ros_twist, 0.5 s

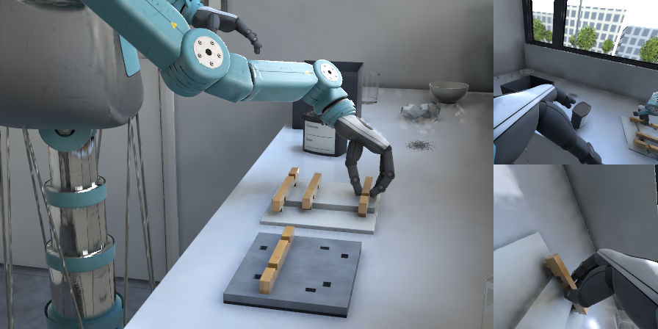R 563 -207 39, -14 -40 -91, 94 -34 0, 11, tips 15 34 124, 21 59 126, 4 60 125. L 354 236 243, 23 -74 -63, -96 -29 -1, 96, tips 15 12 123, 21 -106 124, 4 -106 125. Base. Camera 221 -1400 472, 9 95 -30, 100 -10 0

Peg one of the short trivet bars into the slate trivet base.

right_twist: {linear: {x: -0.009, y: -0.012, z: 0.087}, angular: {x: 0.00, y: 0.00, z: 0.17}}
right_gripper: {position: 0.000}
right_thumb: {thumb_x: 0.000, thumb_y: 0.000, thumb_z: 0.000}
right_index: {index_x: 0.000, index_y: 0.000, index_z: 0.000}
right_middle: {middle_x: 0.000, middle_y: 0.000, middle_z: 0.000}
left_twist: {linear: {x: 0.000, y: 0.000, z: 0.000}, angular: {x: 0.00, y: 0.00, z: 0.00}}
left_gripper: {position: 0.096}
left_thumb: {thumb_x: 0.000, thumb_y: 0.000, thumb_z: 0.000}
left_index: {index_x: 0.000, index_y: 0.000, index_z: 0.000}
left_middle: {middle_x: 0.000, middle_y: 0.000, middle_z: 0.000}
cmd_vel: {linear: {x: 0.000, y: 0.000}, angular: {z: 0.000}}
